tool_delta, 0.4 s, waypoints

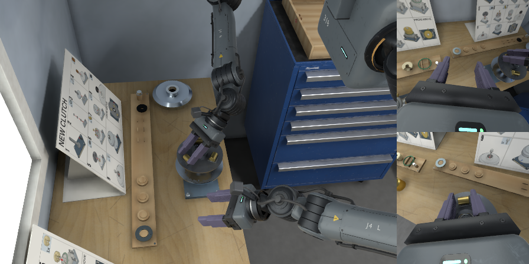R -3 949 739, -59 68 -43, -59 0 80, 36. L 53 858 503, -78 57 26, 31 0 95, 60. Base. Camera 1073, 2 75 66, 100 -3 0

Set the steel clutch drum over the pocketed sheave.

R500500500500500500530 B500500500
